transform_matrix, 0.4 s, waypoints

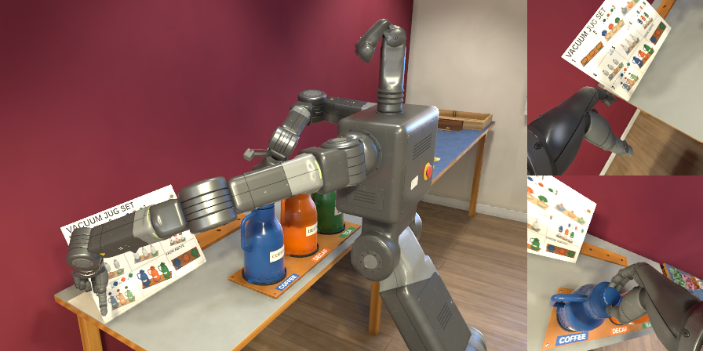R 366 47 290, 0 0 -100, 90 -44 0, 28, tips 12 24 124, 25 67 125, 8 67 125, -10 43 56, -22 42 51. L 486 572 165, 0 0 -100, -86 50 0, 92, tips 15 6 125, 23 -101 125, 6 -100 125, -10 -41 66, -21 -39 59. Base. Camera -410 1107 811, 56 -76 -33, -81 -58 -2
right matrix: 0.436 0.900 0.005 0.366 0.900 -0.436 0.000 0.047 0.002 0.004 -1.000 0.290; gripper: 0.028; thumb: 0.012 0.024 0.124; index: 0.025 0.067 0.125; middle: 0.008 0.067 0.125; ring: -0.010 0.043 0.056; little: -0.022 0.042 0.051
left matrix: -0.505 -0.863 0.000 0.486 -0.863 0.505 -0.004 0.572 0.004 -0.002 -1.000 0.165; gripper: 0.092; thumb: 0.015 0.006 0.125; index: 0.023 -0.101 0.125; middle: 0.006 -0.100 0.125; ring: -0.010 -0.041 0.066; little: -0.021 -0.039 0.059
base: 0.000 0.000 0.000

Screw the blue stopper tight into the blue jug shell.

right matrix: 0.860 0.509 0.006 0.366 0.510 -0.860 -0.001 0.046 0.004 0.004 -1.000 0.289; gripper: 0.014; thumb: 0.024 0.066 0.105; index: 0.021 0.047 0.118; middle: 0.005 0.045 0.116
left matrix: -0.511 -0.859 -0.004 0.485 -0.859 0.511 0.001 0.572 0.001 0.004 -1.000 0.164; thumb: 0.016 0.008 0.125; index: 0.023 -0.100 0.126; middle: 0.005 -0.102 0.125; ring: -0.010 -0.041 0.065; little: -0.021 -0.040 0.059
